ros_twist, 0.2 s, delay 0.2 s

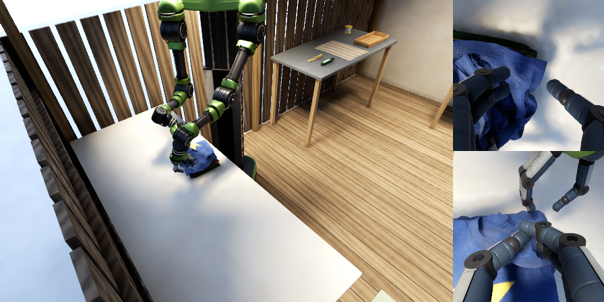R 527 -81 145, 65 50 -57, 66 -75 10, 0, tips 0 -5 146, 12 -2 145, -12 7 149. L 624 -48 96, -32 9 -94, 69 -66 -30, 42, tips 0 30 145, 12 -29 146, -12 -29 146. Base. Camera 1595 446 1134, -72 -20 -66, -22 97 -5

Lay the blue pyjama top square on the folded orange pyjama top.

right_twist: {linear: {x: -0.003, y: -0.002, z: 0.002}, angular: {x: 0.02, y: -0.02, z: 0.00}}
right_gripper: {position: 0.000}
right_thumb: {thumb_x: 0.000, thumb_y: 0.000, thumb_z: 0.000}
right_index: {index_x: 0.000, index_y: 0.000, index_z: 0.000}
right_middle: {middle_x: 0.000, middle_y: 0.000, middle_z: 0.000}
left_twist: {linear: {x: -0.008, y: -0.006, z: -0.053}, angular: {x: 0.07, y: 0.13, z: 0.00}}
left_gripper: {position: 0.042}
left_thumb: {thumb_x: 0.000, thumb_y: 0.000, thumb_z: 0.000}
left_index: {index_x: 0.000, index_y: 0.000, index_z: 0.000}
left_middle: {middle_x: 0.000, middle_y: 0.000, middle_z: 0.000}
cmd_vel: {linear: {x: 0.000, y: 0.000}, angular: {z: 0.00}}
